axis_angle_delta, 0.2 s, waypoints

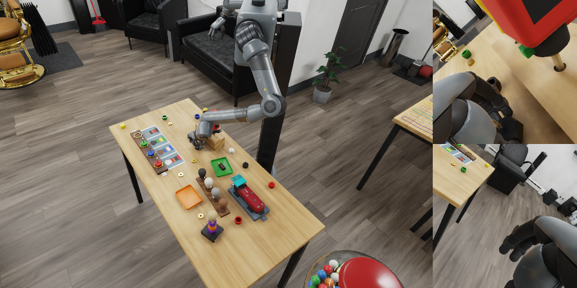R 331 -518 284, -1 0 -100, 77 64 -1, 58, tips 17 10 124, 27 84 125, 6 84 125, -13 40 66. L 277 301 21, 0 0 -100, -68 74 0, 31, tips 17 -23 123, 26 -71 124, 6 -71 124, -13 -40 63. Base. Camera -10 1340 1064, 13 -71 -69, -98 -19 1

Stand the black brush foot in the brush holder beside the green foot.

right gripper: 5.8; thumb: 0.0 -0.1 0.0; index: 0.0 0.0 0.0; middle: 0.0 0.0 0.0; ring: 0.0 0.0 0.0
left position: 0.1 0.1 3.4; gripper: 1.6; thumb: 0.1 -1.4 -0.3; index: -0.1 0.9 -0.2; middle: 0.0 0.8 -0.2; ring: 0.0 0.0 -0.3
base: 0.0 0.0 0.0
